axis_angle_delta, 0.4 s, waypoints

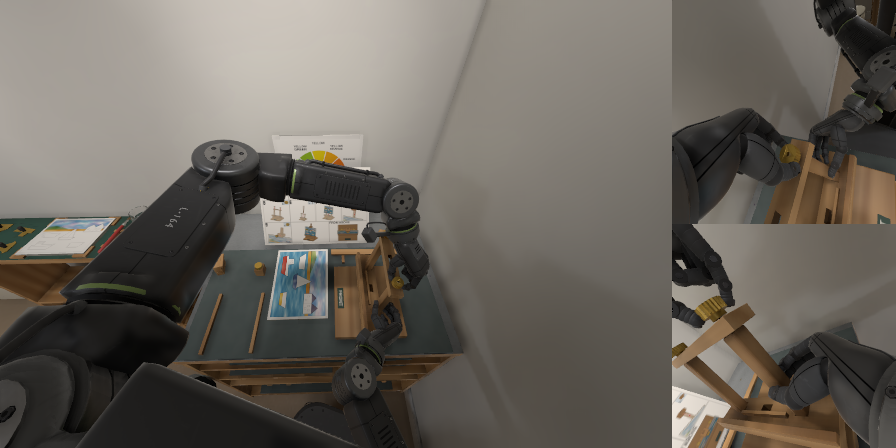R 406 -22 154, 91 33 -24, 28 -94 -20, 15, tips 12 24 104, 18 51 106, 4 52 105, -10 52 102, -23 48 92. L 417 -40 264, -6 19 -98, 41 90 15, 10, tips 13 -24 104, 12 -56 105, 6 -38 53, -8 -36 47, -18 -35 43. Base. Head 17 46. Camera 130 23 722, 66 20 -72, 29 -96 0

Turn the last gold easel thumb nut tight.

right position: 0.0 0.1 0.0; gripper: 0.0; thumb: 0.1 2.1 -0.7; index: -0.1 -1.4 -0.5; middle: -0.1 -0.5 -0.2; ring: 0.0 -0.5 -0.2; little: 0.0 0.0 0.0
left position: -0.1 0.0 0.0; rotation: -0.10 0.18 -0.98 6.6; gripper: 1.1; thumb: 0.0 0.1 0.0; index: 0.0 -0.1 0.0; middle: 0.0 0.0 0.0; ring: 0.0 0.0 0.0; little: 0.0 0.0 0.0
base: 0.0 0.0 0.0
